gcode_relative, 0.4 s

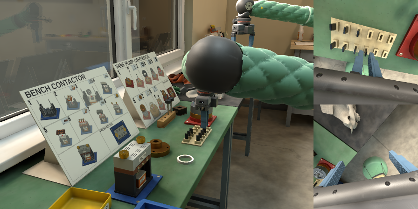R 756 -246 281, 0 0 -100, -32 -95 0, 110. L 632 280 51, 0 0 -100, 31 -95 0, 14. Camera 50 1210 474, 63 -71 -30, -75 -66 -1

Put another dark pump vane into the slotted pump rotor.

T1 G91 G1 X0.3 Y0.4 Z-0.2
T2 G91 G1 X-0.8 Y1.3 Z-5.9
